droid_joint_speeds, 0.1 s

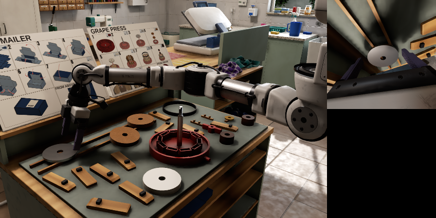R joints 12 89 -87 57 -84 78 -31, 894 253 948, 8 28 -96, -97 25 0, 110. Torso joints 669. Base. Camera 94 712 1412, 61 -70 -37, -75 -66 2

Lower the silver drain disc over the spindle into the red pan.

[-0.06, -0.06, -0.04, -0.05, -0.03, -0.07, -0.01, 0.00, 0.000, 0.000, 0.000, 0.00]
